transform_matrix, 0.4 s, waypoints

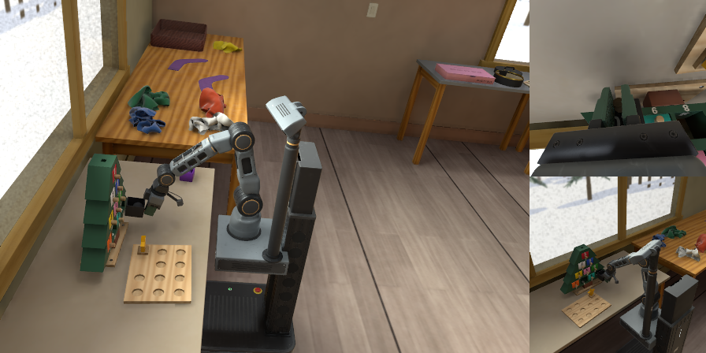R 471 75 88, 34 4 -94, -12 99 0, 15. Base. Camera 221 1678 1261, -11 -85 -51, -99 5 13
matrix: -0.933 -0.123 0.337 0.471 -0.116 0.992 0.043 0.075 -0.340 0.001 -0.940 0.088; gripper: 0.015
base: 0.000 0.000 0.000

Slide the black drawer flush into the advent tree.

matrix: -0.933 -0.123 0.339 0.483 -0.116 0.992 0.043 0.071 -0.342 0.001 -0.940 0.084; gripper: 0.000
